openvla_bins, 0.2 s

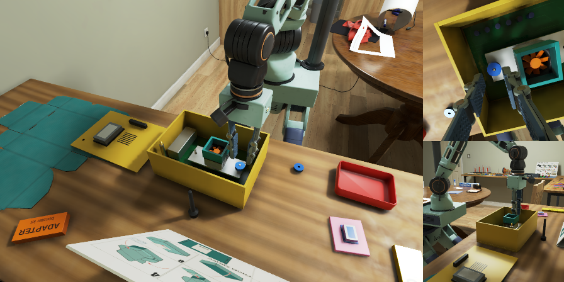R 77 30 604, 4 71 71, -88 -31 36, 32. Base. Camera 545, -4 -71 -71

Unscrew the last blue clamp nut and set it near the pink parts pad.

128 128 128 128 128 128 59 128 128 128
